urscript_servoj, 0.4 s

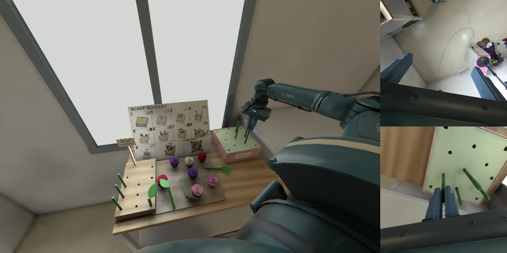R joints 86 91 -92 82 -89 84 -106, 356 -604 186, 0 0 -100, 99 13 0, 7. L joints 122 87 -89 133 115 -112 79, 268 337 359, 0 -1 -100, -48 88 -1, 110. Torso joints 412. Base. Head -36 37. Camera 100 -51 594, 65 -46 -60, -58 -81 0
servoj([1.5047, 1.5867, -1.6113, 1.4360, -1.5550, 1.4671, -1.8532]) # right
rq_move(239) # right
servoj([2.1226, 1.5232, -1.5519, 2.3134, 2.0055, -1.9572, 1.3742]) # left
rq_move(0) # left
set_torso([0.412])
set_base([0.000, 0.000, 0.0000])
set_head([-0.6208, 0.6472])

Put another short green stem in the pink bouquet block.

servoj([1.4465, 1.5726, -1.6492, 1.4207, -1.5396, 1.3725, -1.8561]) # right
rq_move(255) # right
set_base([0.000, 0.000, -0.0002])
